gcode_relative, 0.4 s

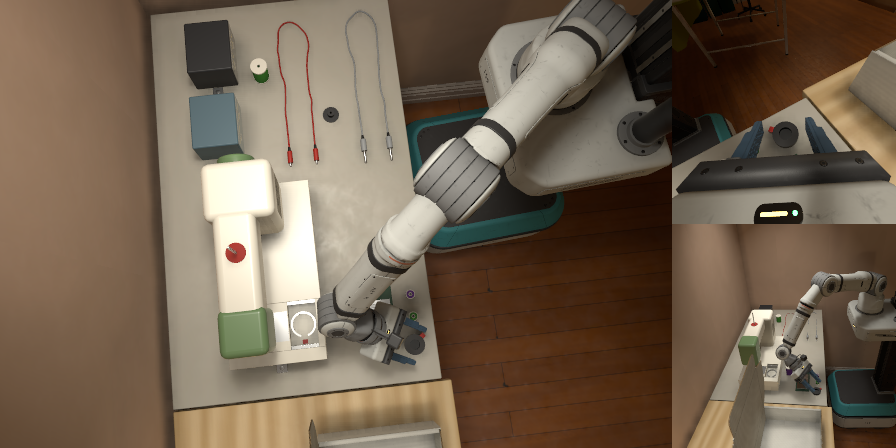R 422 467 808, -67 40 -63, 52 86 -1, 60. Camera 577 390 1968, -4 -17 -98, -98 19 0

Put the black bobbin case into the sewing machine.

G91 G1 X-1.0 Y0.1 Z-1.2 A0.0 B0.0 C0.0 S53.0
